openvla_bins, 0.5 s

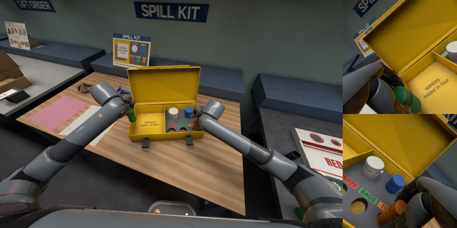R 156 35 695, 1 67 74, -7 -74 67, 25, tips 17 23 124, 25 66 125, 6 64 125, -14 43 56. L -227 -17 627, -1 67 74, 5 74 -67, 34, tips 16 -19 124, 26 -70 125, 6 -70 124, -14 -42 57. Base. Head 3 48. Camera 669, 0 -67 -74

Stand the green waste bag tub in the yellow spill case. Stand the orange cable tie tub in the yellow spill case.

127 131 132 128 128 128 28 128 128 128 128 128 128 128 128 128 128 128 128 129 128 127 128 128 129 50 129 128 128 128 128 128 128 128 129 128 128 128 128 128 128 128 128
